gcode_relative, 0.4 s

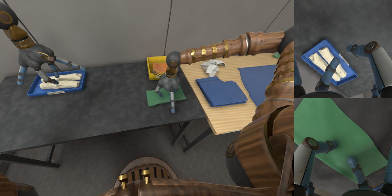R 564 -228 21, 0 0 -100, 1 -100 0, 43, tips 0 -32 179, 146 0 158, 0 31 179, -146 0 158. L 620 388 223, -1 0 -100, -98 -17 1, 30, tips 0 25 179, 146 0 157, 0 -25 179, -146 0 158. Base. Head -10 54. Camera 108 -12 649, 58 -10 -81, -17 -99 0

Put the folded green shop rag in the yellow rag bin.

T1 G91 G1 X0.7 Y-0.3 Z-3.3 A0.0 B0.0 C0.0 S43.6
T2 G91 G1 X0.0 Y0.0 Z0.0 A0.0 B0.0 C0.0 S29.9
